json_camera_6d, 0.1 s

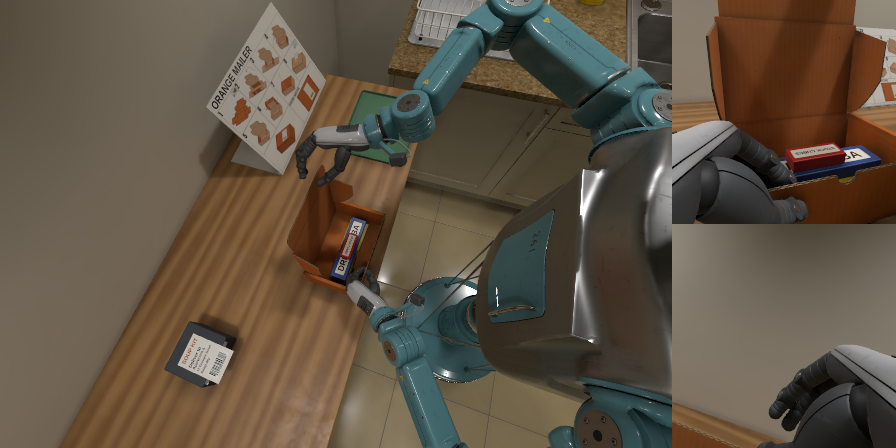R -47 -97 632, -47 67 57, -87 -45 -19, 22, tips 15 28 124, 21 65 125, 4 65 125. L 78 130 817, 17 -38 91, 94 33 -5, 0, tips 18 -43 123, 23 -54 125, 5 -54 124. Base. Camera 1762, -7 -38 -92
{"right": {"position": [-0.047, -0.097, 0.632], "rotation": [-0.130, 0.584, -0.801, -0.873, -0.451, -0.187], "gripper": 0.022, "thumb": [0.015, 0.028, 0.124], "index": [0.021, 0.065, 0.125], "middle": [0.004, 0.065, 0.125]}, "left": {"position": [0.078, 0.130, 0.817], "rotation": [0.279, -0.867, -0.412, 0.944, 0.326, -0.046], "gripper": 0.000, "thumb": [0.018, -0.043, 0.123], "index": [0.023, -0.054, 0.125], "middle": [0.005, -0.054, 0.124]}, "base": [0.000, 0.000, 0.000]}

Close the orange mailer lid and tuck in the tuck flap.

{"right": {"position": [-0.051, -0.085, 0.643], "rotation": [-0.120, 0.583, -0.803, -0.881, -0.435, -0.184], "gripper": 0.020, "thumb": [0.015, 0.030, 0.124], "index": [0.021, 0.063, 0.125], "middle": [0.004, 0.065, 0.125]}, "left": {"position": [0.079, 0.133, 0.821], "rotation": [0.276, -0.871, -0.407, 0.945, 0.324, -0.052], "gripper": 0.000, "thumb": [0.014, -0.069, 0.110], "index": [0.019, -0.036, 0.115], "middle": [0.005, -0.043, 0.118]}, "base": [0.000, 0.000, 0.000]}
